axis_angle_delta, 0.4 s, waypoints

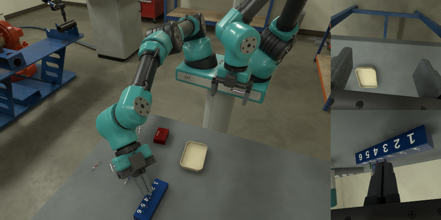R 897 53 51, 34 66 -67, -89 46 0, 1. L 511 142 138, 0 0 -100, 0 100 0, 94. Camera 1166 261 574, -69 -38 -62, -48 88 0

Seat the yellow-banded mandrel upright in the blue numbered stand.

right position: -0.1 0.0 -0.7; gripper: 0.0
